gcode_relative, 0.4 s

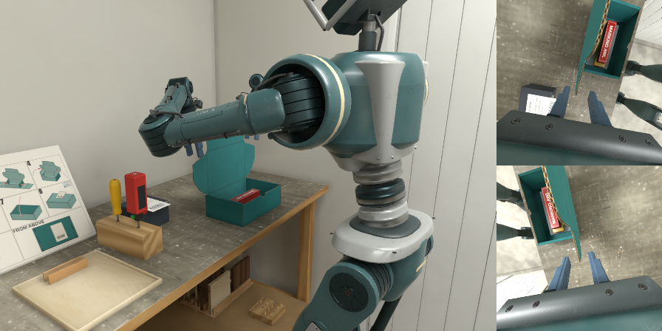R 594 -233 236, -6 24 -97, 99 16 -2, 34. L 537 95 236, 2 -24 -97, -99 -16 2, 34. Base. Camera -367 804 507, 66 -70 -27, -73 -69 0

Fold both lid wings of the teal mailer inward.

T1 G91 G1 X0.4 Y0.7 Z-0.7 A0.2 B0.0 C0.0 S33.9
T2 G91 G1 X3.2 Y0.3 Z-1.2 A-0.2 B0.1 C0.0 S34.4
